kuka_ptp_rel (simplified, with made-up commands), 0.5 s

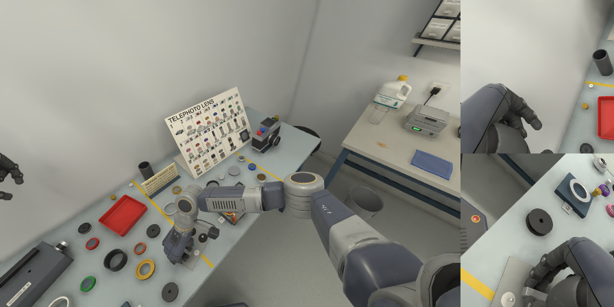R joints -3 60 -94 68 89 -64 -71, 335 115 18, 12 -11 -99, -72 68 -17, 7, tips 15 34 124, 23 55 125, 6 58 124, -10 40 61, -21 39 55. L joints 86 69 -49 97 70 -94 -1, 423 479 332, 0 0 -100, -100 -6 0, 15, tips 15 -25 124, 15 -68 125, 6 -43 74, -10 -40 66, -21 -39 60. Torso joints 687. Base. Camera 114 -7 700, 70 -8 -71, -11 -99 0

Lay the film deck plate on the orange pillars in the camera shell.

R: PTP_REL {A1 0.92, A2 2.59, A3 -0.08, A4 3.02, A5 1.26, A6 -1.23, A7 2.23}
R: GRIP(0.0)
R: SET_ring({ring_x 0.3, ring_y 0.6, ring_z -3.8})
R: SET_little({little_x -1.0, little_y 1.2, little_z -3.0})
L: PTP_REL {A1 0.10, A2 -0.13, A3 -0.05, A4 0.17, A5 -0.05, A6 0.03, A7 0.01}
SET_torso({t1 0.8})
